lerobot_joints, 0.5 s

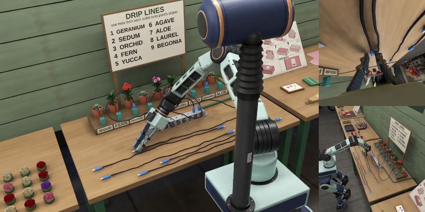R joints 14 58 33 95 29 37 64, 521 284 27, -9 70 -71, -99 -12 0, 22. Torso joints 330. Base. Camera -688 583 984, 81 -28 -52, -37 -93 -8
{"j1.pos": 14.4, "j2.pos": 57.8, "j3.pos": 33.5, "j4.pos": 95.2, "j5.pos": 29.5, "j6.pos": 37.1, "j7.pos": 64.0, "grip.pos": 16, "t1.pos": 329.6, "forward.pos": 0.0, "left.pos": 0.0, "turn_left.pos": 0.0}

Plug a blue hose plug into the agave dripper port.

{"j1.pos": 14.8, "j2.pos": 58.3, "j3.pos": 33.4, "j4.pos": 95.5, "j5.pos": 29.4, "j6.pos": 36.8, "j7.pos": 63.3, "grip.pos": 0, "t1.pos": 329.7, "forward.pos": 0.0, "left.pos": 0.0, "turn_left.pos": 0.0}
